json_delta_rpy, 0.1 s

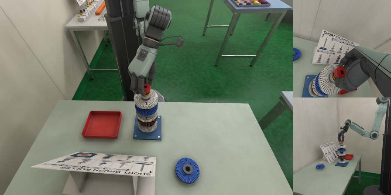R 491 -261 340, -1 0 -100, 31 -95 0, 38, tips 20 27 149, 31 84 150, 8 85 150, -13 49 71. Base. Camera 867 -500 783, -55 36 -75, 58 81 -4

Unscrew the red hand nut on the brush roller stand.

{"arm": {"rotation": {"roll": -0.1, "pitch": 0.1, "yaw": 8.0}, "grip": 0.20, "thumb": {"thumb_x": 0.0, "thumb_y": -1.2, "thumb_z": 0.0}, "index": {"index_x": 0.5, "index_y": 1.3, "index_z": 0.1}}}
